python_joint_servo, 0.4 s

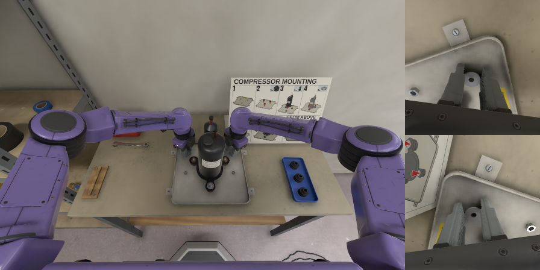R joints 86 31 71 83 -65 -80 -46, 541 -134 14, -2 3 -100, -86 -50 0, 26. L joints 93 18 60 78 -58 -72 -44, 539 72 13, -2 -3 -100, 87 -50 0, 26. Torso joints 739. Base. Head 0 52. Camera 125 0 664, 62 0 -79, 0 -100 0
right.servo_j([1.508, 0.538, 1.235, 1.444, -1.141, -1.402, -0.797])
right.gripper.move(0.026)
left.servo_j([1.629, 0.318, 1.046, 1.362, -1.009, -1.261, -0.772])
left.gripper.move(0.026)
torso.move(0.739)
base.move(0.000, 0.000, 0.000)
head.move(-0.001, 0.908)

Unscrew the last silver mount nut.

right.servo_j([1.522, 0.545, 1.233, 1.459, -1.132, -1.408, -0.772])
right.gripper.move(0.040)
left.servo_j([1.641, 0.322, 1.048, 1.370, -1.000, -1.269, -0.768])
left.gripper.move(0.040)
head.move(0.002, 0.905)
